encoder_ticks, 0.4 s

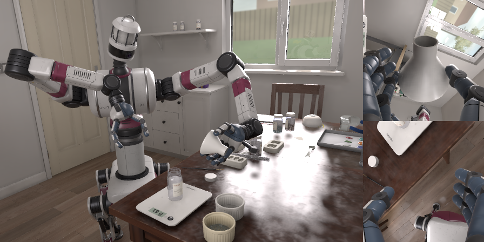R joints 146 21 75 130 81 60 22, 504 37 933, 41 30 -86, 10 -95 -29, 93, tips 0 -56 145, 23 55 147, 0 55 146, -23 55 147. L joints 150 46 6 89 76 -65 50, 736 302 965, 61 -79 4, 22 22 95, 77, tips 0 44 147, 23 -56 147, 0 -51 147, -23 -46 154. Torso joints 86. Camera 1542 70 1284, -95 15 -27, 17 99 -4
3709,2285,2906,3523,2968,2730,2303,93,0,-56,145,23,55,147,0,55,146,-23,55,147,3755,2569,2121,3059,2915,1308,2619,77,0,44,147,23,-56,147,0,-51,147,-23,-46,154,86

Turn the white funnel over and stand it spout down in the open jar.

3712,2286,2908,3524,2969,2731,2303,94,0,-57,145,23,55,146,0,55,146,-23,56,146,3748,2535,2136,3093,2945,1286,2777,74,0,41,147,23,-56,147,0,-51,147,-23,-40,154,85
